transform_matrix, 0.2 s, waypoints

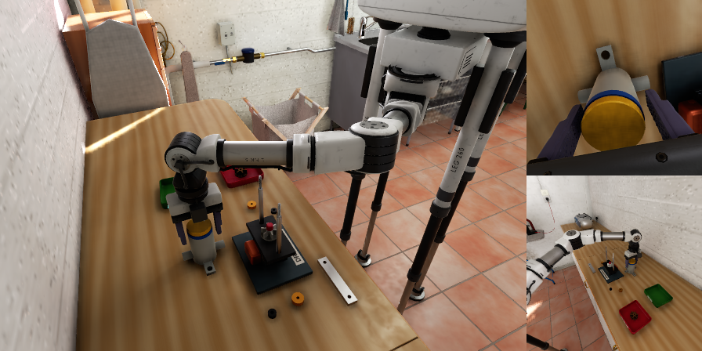R 846 -176 1003, 1 1 -100, -92 40 0, 72. Base. Camera 1114 306 1561, -57 -57 -60, -70 72 -2
matrix: -0.398 -0.918 0.005 0.846 -0.918 0.398 0.005 -0.176 -0.007 -0.003 -1.000 1.003; gripper: 0.072
base: 0.000 0.000 0.000

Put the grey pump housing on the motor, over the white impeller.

gripper: 0.032
